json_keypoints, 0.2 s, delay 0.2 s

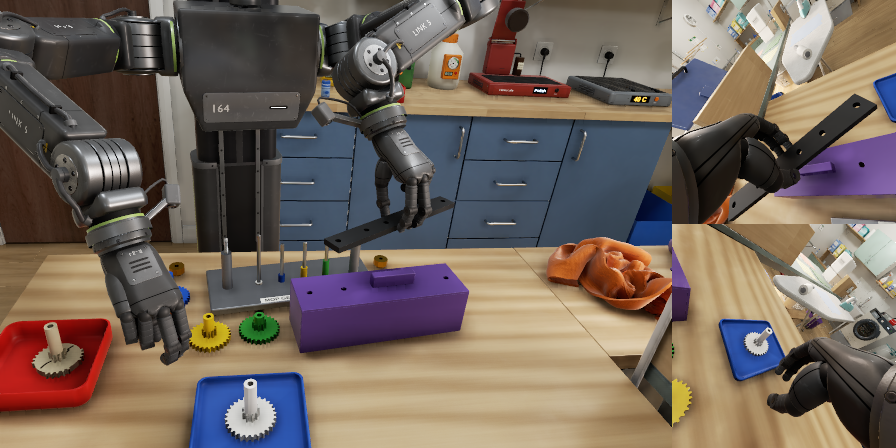R 658 -199 89, -1 0 -100, 92 40 -1, 25, tips 12 21 105, 20 58 105, 5 58 106, -8 33 55, -18 33 50. L 581 112 177, 0 0 -100, -92 -39 0, 23, tips 12 -22 104, 21 -57 105, 5 -57 105, -9 -36 47, -18 -35 43. Base. Camera 1121 -180 481, -83 32 -47, 32 94 7
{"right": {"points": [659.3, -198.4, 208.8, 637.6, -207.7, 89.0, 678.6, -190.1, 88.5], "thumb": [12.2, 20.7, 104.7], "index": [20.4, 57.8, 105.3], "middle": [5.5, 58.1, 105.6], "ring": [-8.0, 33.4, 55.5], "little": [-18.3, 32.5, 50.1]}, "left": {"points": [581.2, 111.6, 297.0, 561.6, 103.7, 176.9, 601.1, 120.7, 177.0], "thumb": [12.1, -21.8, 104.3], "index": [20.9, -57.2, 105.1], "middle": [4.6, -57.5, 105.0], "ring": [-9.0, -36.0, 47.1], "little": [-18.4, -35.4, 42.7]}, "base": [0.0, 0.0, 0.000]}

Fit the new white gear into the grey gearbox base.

{"right": {"points": [715.4, -118.2, 205.3, 694.9, -127.3, 85.4, 735.5, -109.9, 85.3], "thumb": [12.3, 20.8, 104.7], "index": [20.4, 57.5, 105.3], "middle": [5.5, 58.0, 105.6], "ring": [-8.0, 33.3, 55.6], "little": [-18.1, 32.6, 49.4]}, "left": {"points": [581.5, 112.2, 296.9, 568.7, 107.1, 176.9, 594.5, 118.1, 176.9], "thumb": [14.1, -38.9, 99.3], "index": [19.4, -48.6, 103.2], "middle": [4.6, -48.6, 101.9], "ring": [-9.1, -36.2, 46.7], "little": [-18.0, -35.4, 42.8]}, "base": [-0.1, 0.0, 0.000]}
